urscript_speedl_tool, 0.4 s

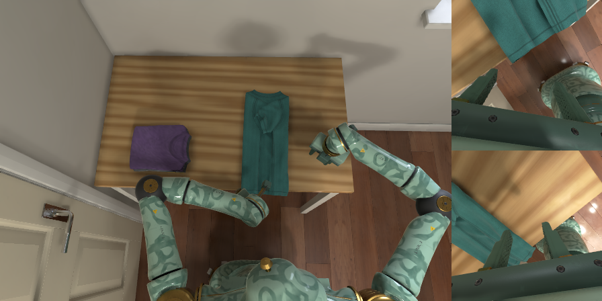R 295 1083 331, -7 100 4, 81 8 -59, 49. L 49 1136 181, -1 97 26, 65 20 -73, 91. Base. Camera 2015, -3 95 31, 100 3 0

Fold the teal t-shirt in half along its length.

speedl(in_tool([0.000, 0.000, 0.000, 0.00, 0.00, 0.00]), a=5) # right
rq_move(142) # right
speedl(in_tool([-0.015, -0.011, 0.034, 0.37, 0.32, 0.35]), a=5) # left
rq_move(56) # left
set_base([0.000, 0.000, 0.000])
